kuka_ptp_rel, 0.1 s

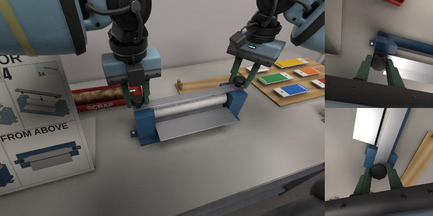R joints 127 59 -79 100 -83 106 -78, 501 -346 134, 0 1 -100, 86 51 1, 32. L joints 144 3 -101 79 -65 86 74, 498 -44 135, 1 0 -100, 3 -100 0, 32. Torso joints 368. Base. Head -16 45. Camera 206 -23 392, 68 -20 -70, -28 -96 0

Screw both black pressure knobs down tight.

R: PTP_REL {A1 -0.06, A2 0.11, A3 0.09, A4 0.29, A5 -0.23, A6 -0.17, A7 11.93}
R: GRIP(22.5)
L: PTP_REL {A1 -1.01, A2 0.02, A3 1.38, A4 -0.13, A5 -1.21, A6 1.03, A7 -11.68}
L: GRIP(22.4)
